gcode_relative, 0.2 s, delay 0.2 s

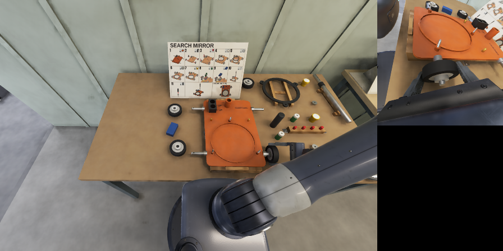R 290 -225 45, 33 76 -57, 86 1 51, 79. Base. Head 0 57. Camera 10 152 716, 54 0 -84, 0 -100 0

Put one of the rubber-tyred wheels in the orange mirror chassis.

G91 G1 X0.2 Y-1.0 Z0.0 A0.0 B0.0 C0.0 S61.7
